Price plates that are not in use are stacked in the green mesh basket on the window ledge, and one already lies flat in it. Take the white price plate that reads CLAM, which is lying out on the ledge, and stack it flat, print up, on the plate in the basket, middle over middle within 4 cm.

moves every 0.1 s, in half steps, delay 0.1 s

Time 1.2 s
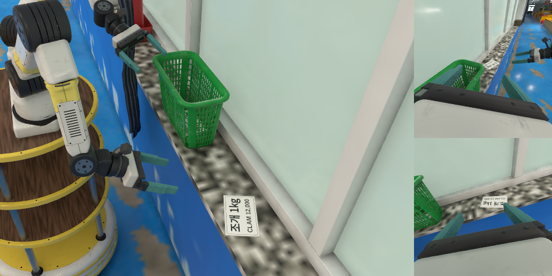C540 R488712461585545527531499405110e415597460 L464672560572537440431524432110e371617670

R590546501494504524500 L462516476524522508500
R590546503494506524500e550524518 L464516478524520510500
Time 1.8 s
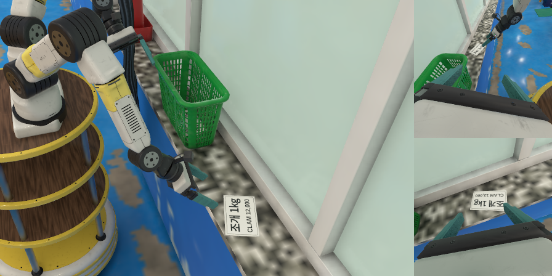C540 R521729461568571520527501404110e431605467 L451679552551560439414532460110e366590648

R578536500492504520500 L466514482520518506500
R562528500494504516500 L472510486516514506500
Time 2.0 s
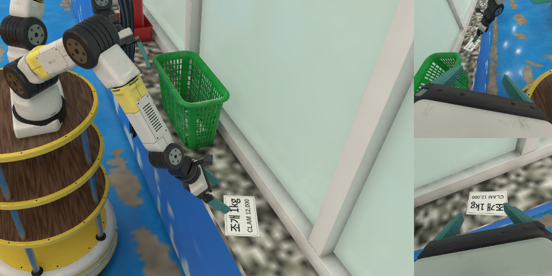C540 R531734462562577517526501403110e438610469 L448680549545567441411532469110e365584639

R542518502494504512500 L480506494512508504500
R522510500496502508500 L486502496506504502500
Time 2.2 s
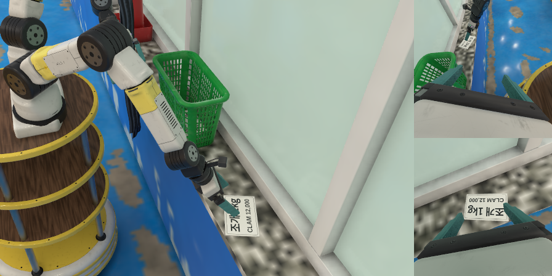C540 R537737462558580515525501403110e445614474 L445682548541571443409532475110e364580632

R508502498 L490500498502504502500
hold
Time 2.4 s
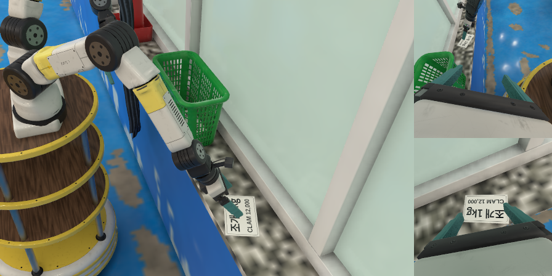C540 R539738462555582514524500403110e448616478 L444682547540572443408532476110e363578629

R498498502
hold
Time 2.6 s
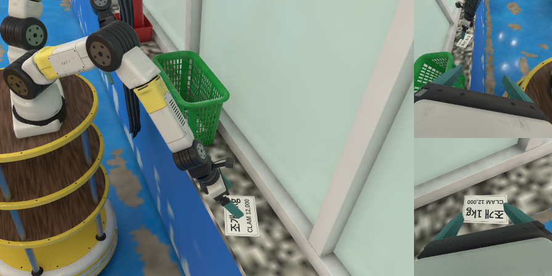C540 R539738462556582514524500403110e449616478 L444682547539573443408531477110e363578629

R498498502
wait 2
R496496502 L494498502
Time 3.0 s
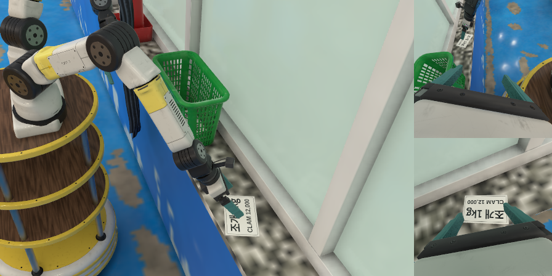C540 R539738462556582514524500403110e449616478 L444682547539573443408531477110e363578629

hold
L496498502
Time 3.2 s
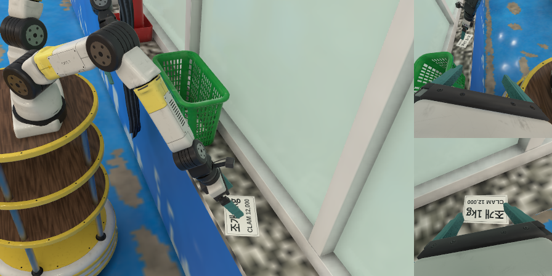C540 R539738462556582514524500403110e449616478 L444682547539573443408531477110e363578629

hold
hold
R512516502
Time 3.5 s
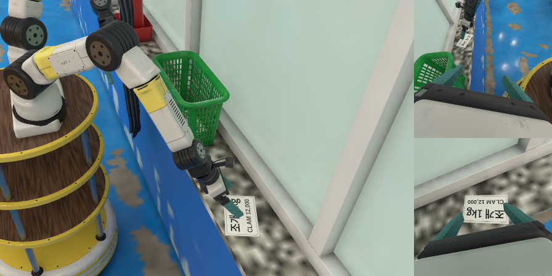C540 R539738462556582514524500403110e449616478 L444682547539573443408531477110e363578629

R528534504
R540550506
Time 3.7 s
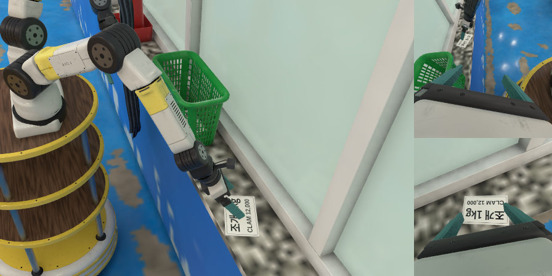C540 R540739462556582514524500403110e450618478 L444682547539573443408531477110e363578629

R544552506
R536544508
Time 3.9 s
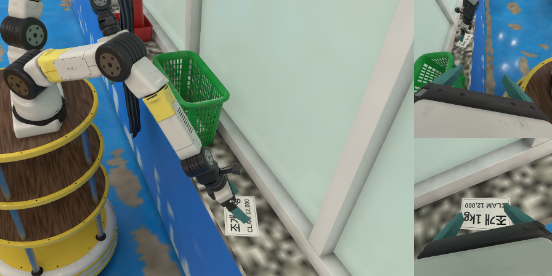C540 R546747463555582514524500403110e453624479 L444682547539573443408531477110e363578629

R526532506
R514530502
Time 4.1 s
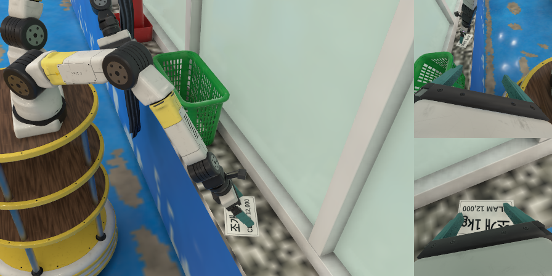C540 R550751463555582514524500403110e457630480 L444682547539573443408531477110e363578629

R504530502
R490518498
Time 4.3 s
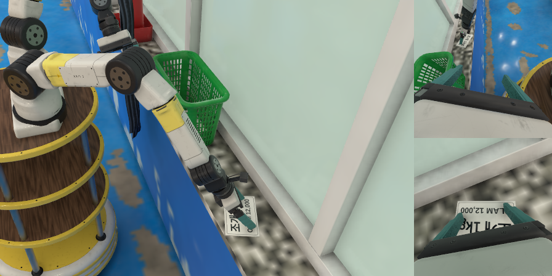C540 R552754463556582514524500403110e458634480 L444682547539573443408531477110e363578629

R476514492
R458514486500498502500
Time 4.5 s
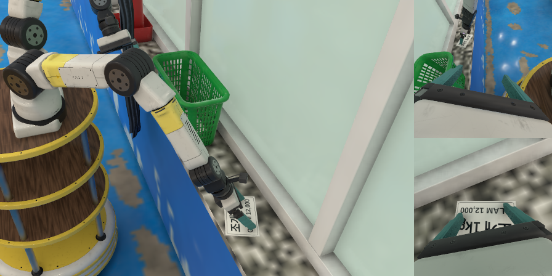C540 R551754463557581514524500403110e458635479 L444682548539573443408531477110e363578629

R446514480500496502500
R442514478500496504500
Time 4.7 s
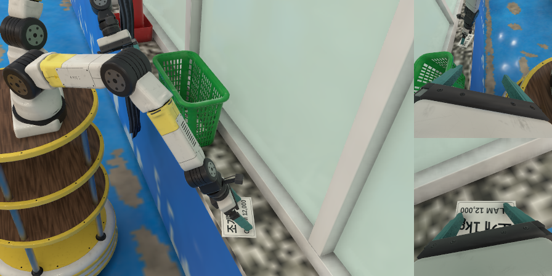C540 R547754462557581515525500403110e456633476 L444682548539573443408531477110e363578629

R442514478500496504500
R450514484
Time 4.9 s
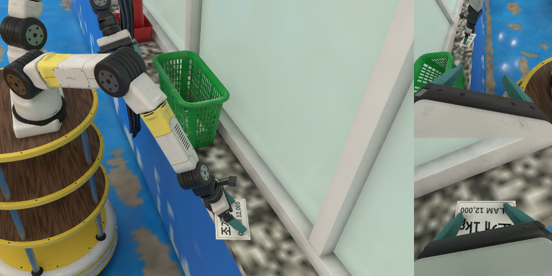C540 R542754459556581516527500404110e454631472 L444682547539573443408531477110e363578629

R460514486498496504500
R472514492
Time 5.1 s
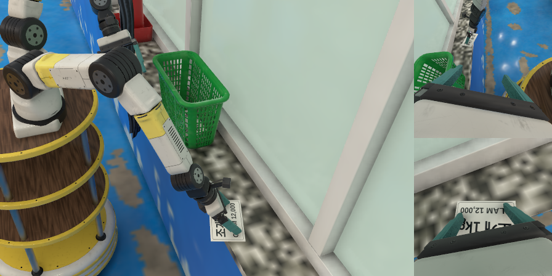C540 R539754458556581516527500404110e451630469 L444682547539573443408531477110e363578629

R480514494
hold
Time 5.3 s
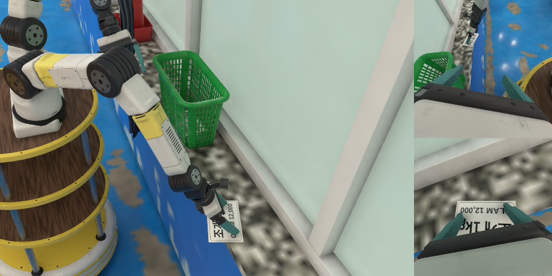C540 R537754457556581517529500404110e450629468 L444682548539573443408531477110e363578629

hold
R492498500500500502460
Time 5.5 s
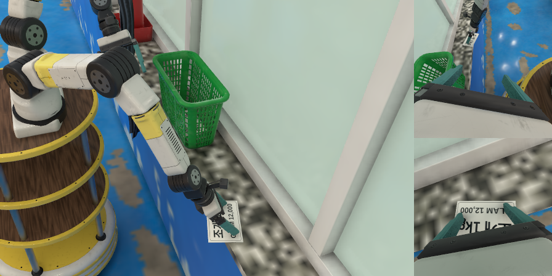C540 R537754457556581517529500404110e450629468 L444682548539573443408531477110e363578629

R494482502502500500460
R490472502508508498460
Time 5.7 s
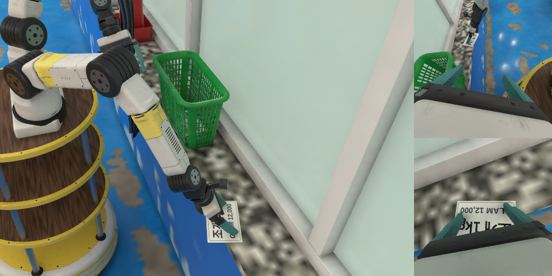C540 R536754457556581517529501404110e450629468 L444682547539573443408531477110e363578629

R478470500516516498500
R470476500522520496460
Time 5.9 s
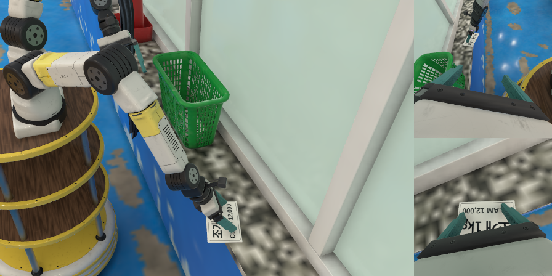C540 R535751457557580518525504403087e448627468 L444682547539573443408531477110e363578629

R466484498526524496469
R464488498526526496500
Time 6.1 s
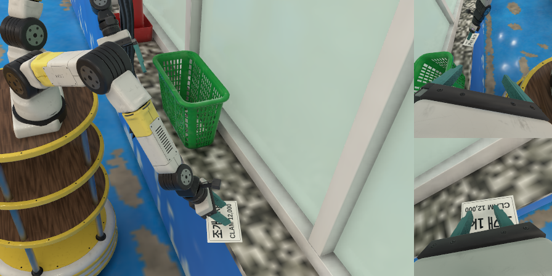C540 R532749457560578520517513402047e445624465 L444682547539573443408531477110e363578629

R464490498528524496500
R464488498528524496500
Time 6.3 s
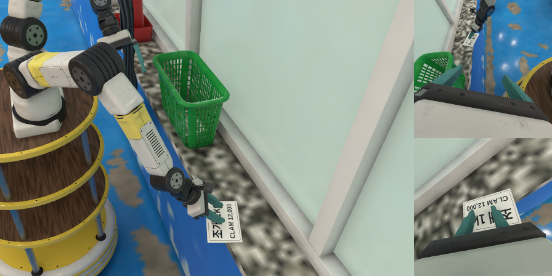C540 R528748457563575522507522403045e442623461 L444682547539573443408531477110e363578629

R466488496528526496500
R470492500528526496500
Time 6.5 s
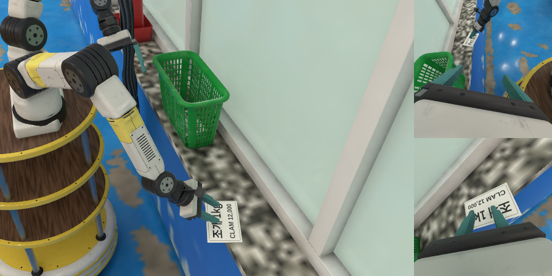C540 R524747456566572523498533405045e439623458 L444682547539573443408531477110e363578629

R472496500528524496500
R478500500528524496500
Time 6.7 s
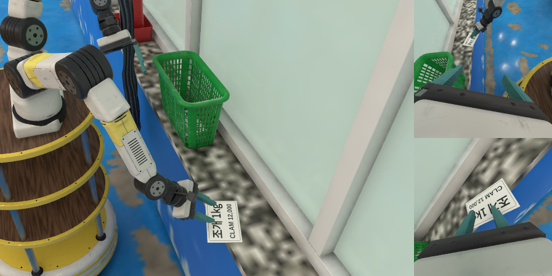C540 R522747456569568524489542410045e436622455 L444682547539573443408531477110e363578629

R482504500526526496500
R484506502526526496500
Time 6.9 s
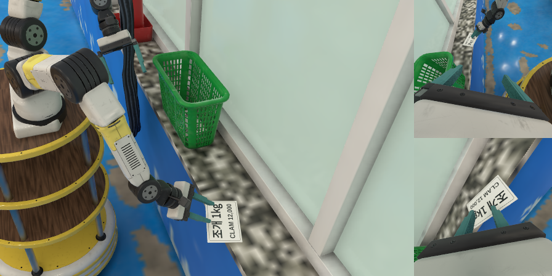C540 R519747456572565524482552416045e434623453 L444682547539573443408531477110e363578629

R486506502528526494500
R486508500528526494500
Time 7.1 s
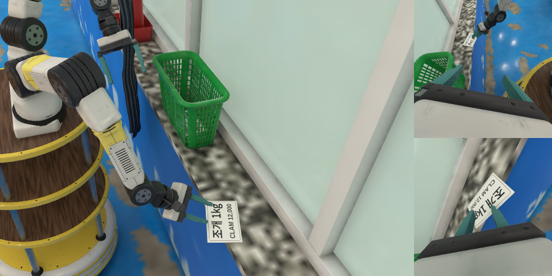C540 R518748456576561523475560424045e432625450 L444682547539573443408531477110e363578629

R486506498528526496500
R486506502528524496500
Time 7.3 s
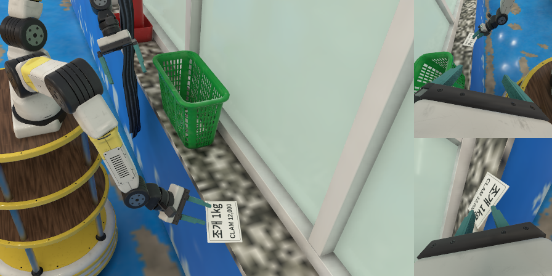C540 R517749456579557522469568434045e431628448 L444682547539573443408531477110e363578629

R484506500526524494500
R484506500526526494500
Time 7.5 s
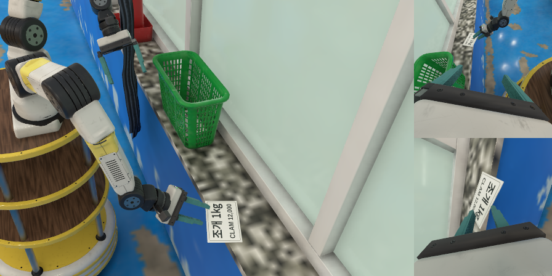C540 R516750456581555521465574442045e430630446 L444682547539573443408531477110e363578629

R486508500526526496500
R494508500528526496500
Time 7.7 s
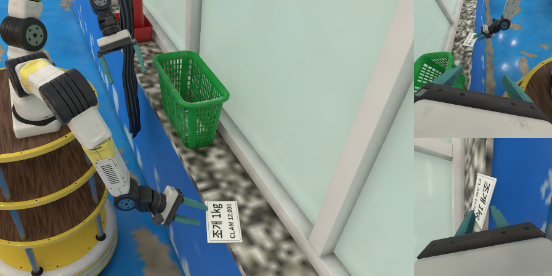C540 R514751456585551517460581456045e428632443 L444682547539573443408531477110e363578629

R504510500528526494500
R522512502526524494500
